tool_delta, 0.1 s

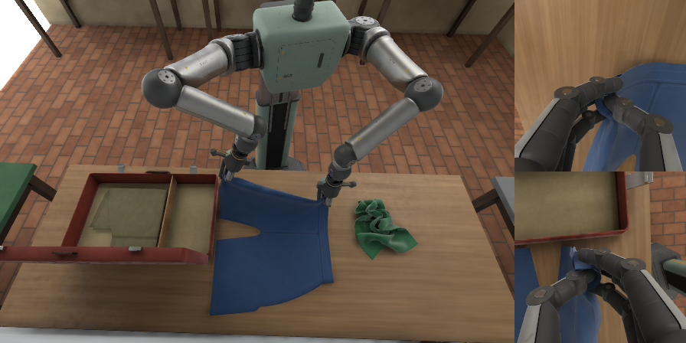R -118 901 531, -38 93 1, 3 0 100, 0, tips 0 -13 141, 23 -15 138, 0 4 147, -23 -11 141. L 292 995 467, 0 100 0, -3 0 -100, 1, tips 0 13 142, 23 15 138, 0 -6 148, -23 6 144. Base. Camera 1100, 1 86 51, 100 -1 0

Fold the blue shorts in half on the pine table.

R506478485499506500500t500521488i500499499m500479489r500494496 L500508491500500500499t500477487i500501500m500523488r500511493 B500500500
